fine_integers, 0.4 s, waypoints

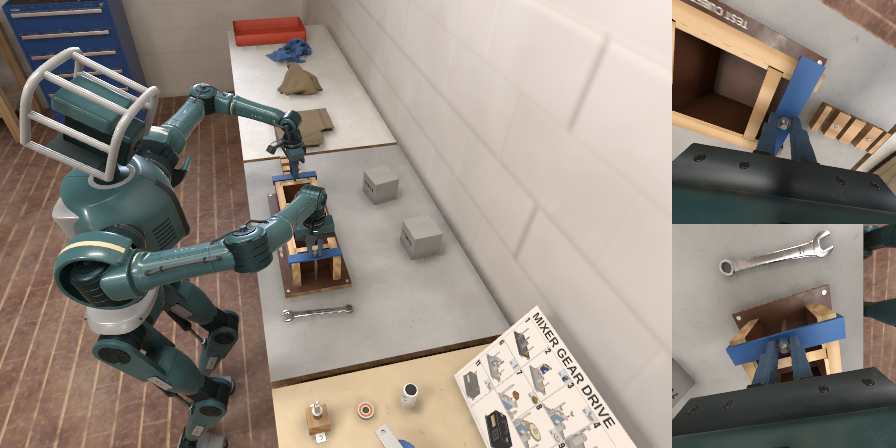R 489 57 136, 0 0 -100, -99 -11 0, 18. L 420 456 136, 0 1 -100, -36 93 1, 18. Base. Camera 499 -833 1065, 4 73 -68, 100 -5 1
48931,5679,13605,-23430,20886,-34,1784,42042,45616,13604,5720,-30870,-101,1776,0,0,0

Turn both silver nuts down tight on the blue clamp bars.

48795,5569,13519,-23323,21103,31,3283,42004,45412,13510,5447,-30910,-93,3274,-19,43,-1
